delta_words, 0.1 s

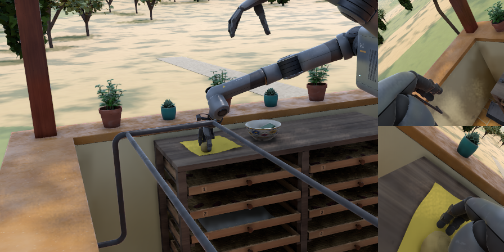R 45 570 1800, -6 100 -2, -30 0 95, 65, tips 17 6 124, 27 88 125, 6 87 125, -13 40 67. L 202 74 1476, 0 100 0, 100 0 -4, 96, tips 17 13 122, 29 -106 123, 6 -107 125, -18 -107 121. Camera 602, -1 26 97, 100 5 0

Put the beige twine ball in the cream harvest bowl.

R right 0 close 19t500510500i499489500m500488500r500500500 L right 0
